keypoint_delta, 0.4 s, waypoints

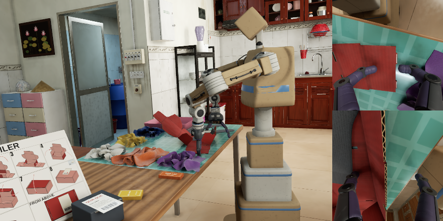R 284 469 1772, -2 97 -25, 98 -3 -20, 126, tips 0 -76 146, 0 74 146. L 147 485 1510, 3 99 17, -17 17 -97, 44, tips 0 30 129, 0 -30 131. Base. Camera 1287, -1 16 99, 100 7 0

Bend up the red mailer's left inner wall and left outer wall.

R497506502518504498499494501t500506502i500501500 L502500503500501498500499506t500500501i500500500 B500500500
